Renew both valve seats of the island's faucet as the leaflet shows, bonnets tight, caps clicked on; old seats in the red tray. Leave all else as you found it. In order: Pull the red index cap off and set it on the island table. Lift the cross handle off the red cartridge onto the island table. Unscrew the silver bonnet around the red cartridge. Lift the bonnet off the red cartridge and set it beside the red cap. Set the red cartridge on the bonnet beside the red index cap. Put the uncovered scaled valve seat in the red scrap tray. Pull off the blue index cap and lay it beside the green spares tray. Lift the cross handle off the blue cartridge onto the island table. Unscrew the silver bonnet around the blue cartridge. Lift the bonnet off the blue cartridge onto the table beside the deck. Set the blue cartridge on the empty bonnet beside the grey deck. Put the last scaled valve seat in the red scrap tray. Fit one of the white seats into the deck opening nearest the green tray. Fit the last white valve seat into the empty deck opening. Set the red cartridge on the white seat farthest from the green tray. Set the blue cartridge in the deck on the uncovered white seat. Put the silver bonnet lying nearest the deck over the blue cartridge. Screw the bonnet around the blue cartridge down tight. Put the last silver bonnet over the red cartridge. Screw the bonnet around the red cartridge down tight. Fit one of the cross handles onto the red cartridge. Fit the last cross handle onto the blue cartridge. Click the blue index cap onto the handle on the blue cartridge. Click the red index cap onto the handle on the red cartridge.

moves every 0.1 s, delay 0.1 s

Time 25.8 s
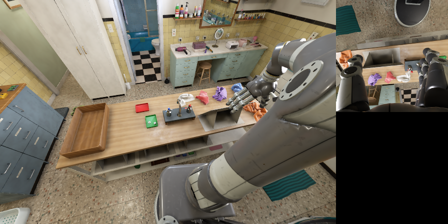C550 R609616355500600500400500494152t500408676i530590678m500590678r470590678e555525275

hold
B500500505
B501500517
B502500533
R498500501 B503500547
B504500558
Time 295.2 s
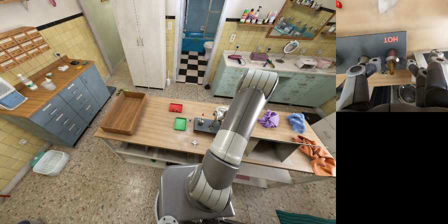C550 R621703381500600500594500467035t500470675i530606671m500528678r470594676e576562330

Rt500499500i500501500m500501500
Rt500498500m500502500
R500501500500501500500t500497500m500503500
R500499500t500496500m500503500
R500490500t500495500i500510494m500504500r500513493
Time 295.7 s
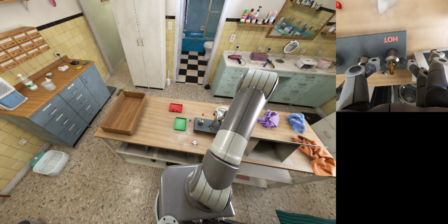C550 R621703381500600500594500466040t500468676i530606672m500531678r470594676e576562330

R500478500i500514490r500517491
R499467498r500521488
R497460496t500499500i500510492r500514491e492477483
R491458488i500506495r500512492
R485459478i500504496r500509493
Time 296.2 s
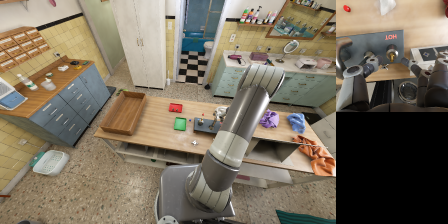C551 R621690380501600500594500466049t500463676i530620661m500535678r470615664e572554324

R477468469i500503497
R472480463
R471497461i500505496r500501499
R472512463r500501499
R478526472i500503497
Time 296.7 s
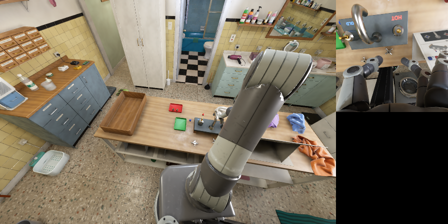C550 R608676364501600501594499466049t500463676i530622659m500535678r470624658e562538309

R487536482
R494539491
R499537498
R500536500
R500536500
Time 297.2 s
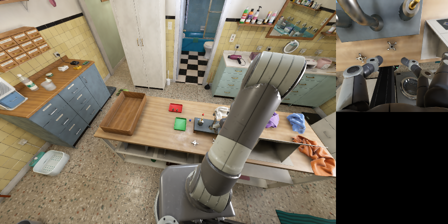C550 R601694355500600500594500466049t500463676i530625656m500535678r470625657e565543314

R500535499500501500500
R500534499
R500530500
R499525500
R499517500
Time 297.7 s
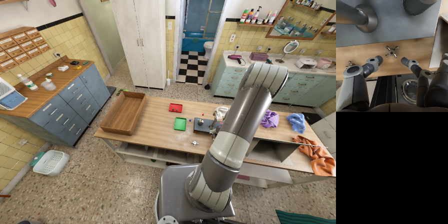C550 R601714354500600499594500465049t500463676i530625656m500535678r470625657e573555325

R500509500
R501504500
hold
R500500500
hold
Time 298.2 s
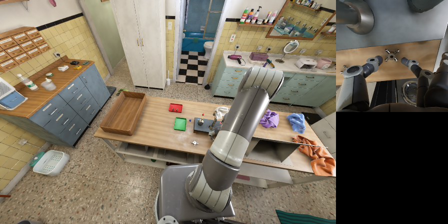C550 R601719354500600500594500465049t500463676i530625656m500535678r470625657e575559327

hold
R500506500t500505500m500495500
R500513500
R500514500
R500511500t500501500i500499501
R499508500t500507499i500496504m500490498r500496503
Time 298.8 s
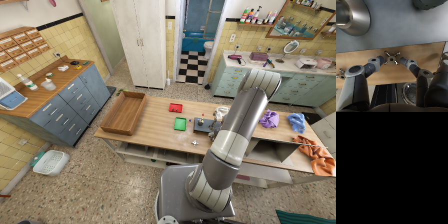C551 R601724354500600500594500465040t500467676i530625656m500530678r470625657e577562329

R499505500t500502499i500499501m500497499r500499500
R500502500t500508498i500496504m500490497r500496504
Rt500499501i500501499m500503502r500503498
Rt500498501m500504502
R500500500500501500500
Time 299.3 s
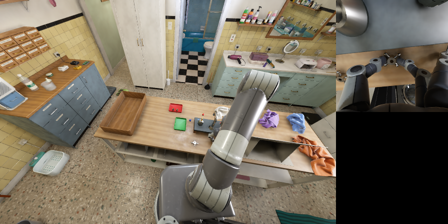C550 R601726355500600500594500465029t500472675i530622659m500524677r470623658e578564330

hold
Rt500503500m500496500
R500500500t500504500
Rm500495500
R500500500500499500500t500504500m500495500
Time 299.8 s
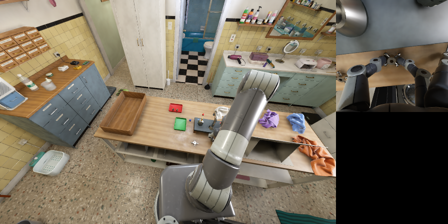C550 R601726355500600500593500464028t500473675i530624657m500524678r470624657e578564330

Rt500504500m500495500
Rt500504500m500495500
Rt500504500m500495500
Rt500502499m500495498
Rt500509497i500496503m500485494r500497503
R499499500t500515494i500493506m500475489r500493506
R500496500t500517493i500493506m500474488r500491508
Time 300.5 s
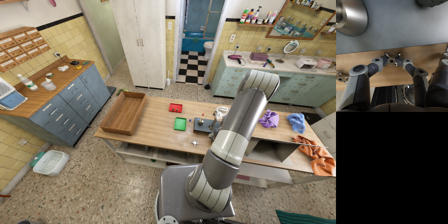C550 R601726355500600500594500465019t500476676i530623658m500519678r470624658e578564330

R500488500t500518493i500492506m500474488r500492506
R500478500i500492506r500492506
R499470500i500492506r500493505e491478484
R500466500i500492505e489476481
R501464500i500492505e486476482
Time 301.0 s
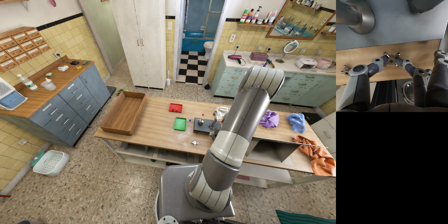C550 R601717355500600500594500465017t500478675i530612667m500518677r470608670e575557326

R500464500e485477483
R500464500i500493504r500502499
R500463501500499500500
R503459504500494500500
R507456509499488501500
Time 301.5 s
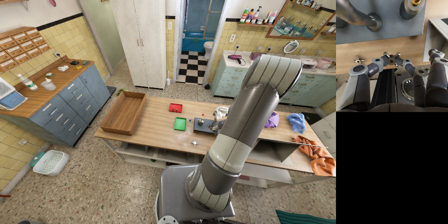C550 R601696355500600501594500465017t500478675i530601674m500518677r470607671e566544315

R514458519499480501500i500498501
R522464528499473500500
R527473536499468500500
R529483539500466500500
R527495537500467501500
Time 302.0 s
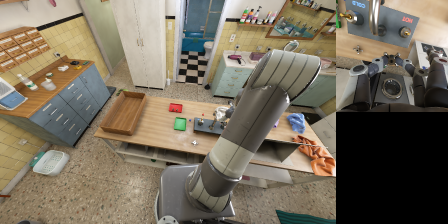C550 R610675367500600500600500507017t500478675i530599675m500518677r470608670e566540309

R524504532500470500500
R516511521500476500500
R508514511501483500500
R503512504501492500500
R501507500501498499500
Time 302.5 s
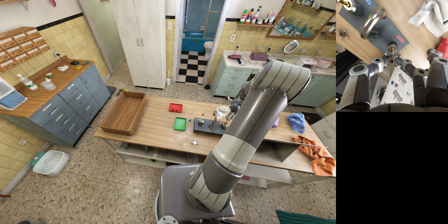C551 R621678381499600499583501555017t500478675i530599675m500518677r470608670e576550316

hold
R499501500
hold
hold
hold
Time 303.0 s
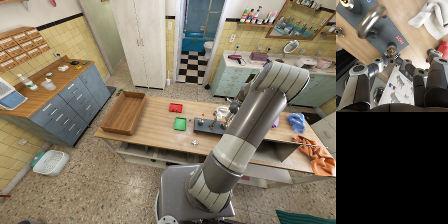C550 R621680381500600500582500557017t500478675i530599675m500518677r470608670e577550317

hold
R500508500
R500517500
R500522500
R500521501
R499519500
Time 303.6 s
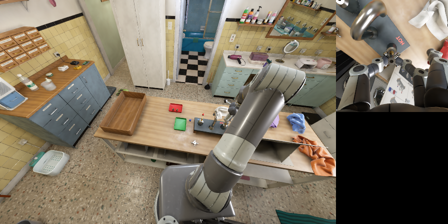C551 R621686381500600500582500557017t500478675i530599675m500518677r470608670e578553319

R500516500
R500512499
R500506500
hold
R500500500
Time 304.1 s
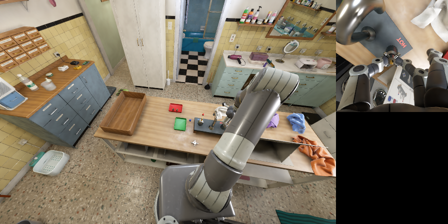C550 R621694381500600500582500557017t500478675i530599675m500518677r470608670e580557322

hold
hold
Rt500509497m500486495
Rt500501500m500499500
Rt500498500m500501500
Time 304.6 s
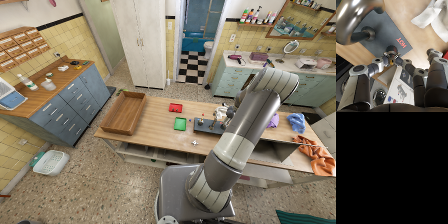C550 R621694382500600500582500557017t500477675i530599675m500518678r470608670e581557322

Rt500497500m500502500
Rt500496500m500503500
R500499500500499500500t500493500i500507496m500508500r500505497
R500491500i500515491m500508500r500509494
R499480499t500497500i500516490r500507495
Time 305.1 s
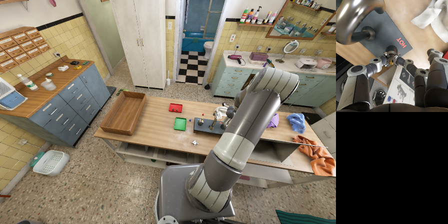C550 R621694381500600500582500557030t500471675i530602673m500524678r470610669e580557322

R497468498500497500500i500515490r500506495e494484486
R494460497500494500500i500512490r500508493e492480481
R487458494499491500500i500509492r500505496
R479459490499487501500i500506495r500506495
R470466487499483501500
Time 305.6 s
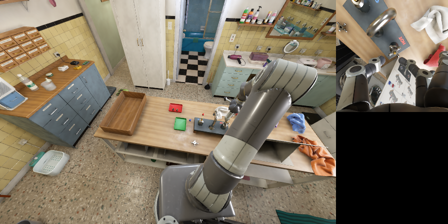C550 R617674379501600500575499566036t500469676i530622659m500529678r470618663e575547314

R464474483499481500500r500505496
R459484481500480500500r500505496
R456492480499478501500
R455500479499476501500r500502498
R456506479499475501500r500502498
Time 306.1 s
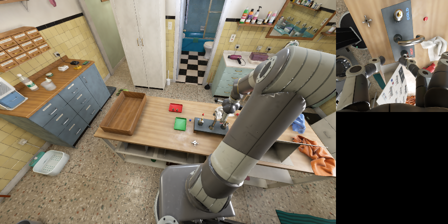C550 R596664370501600501544499590036t500469676i530624657m500529678r470623659e563534300

R457513480499475501500
R458519481499475500500r500503497
R461525482500475500500
R464528483500475501500
R468533484499476501500i500500499
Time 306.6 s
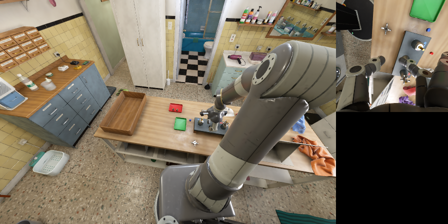C550 R573674359501600500496500600036t500469676i530624657m500529678r470622659e557530295

R472537487500478500500
R476541489500480500500i500501499
R480543490500481501500i500503497
R485545492500483501500i500503497
R490545495500486500500i500505496
